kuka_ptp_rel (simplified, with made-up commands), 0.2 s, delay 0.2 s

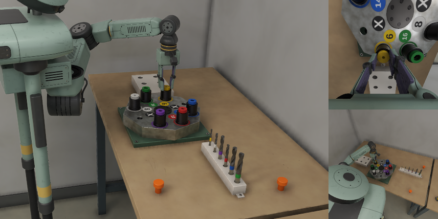R joints -67 108 72 106 68 101 57, 665 81 127, 0 0 -100, -98 18 0, 31. Torso joints 608. Base. Camera -100 -1281 787, 44 78 -44, 88 -46 5

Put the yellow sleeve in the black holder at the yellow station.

GRIP(45.7)
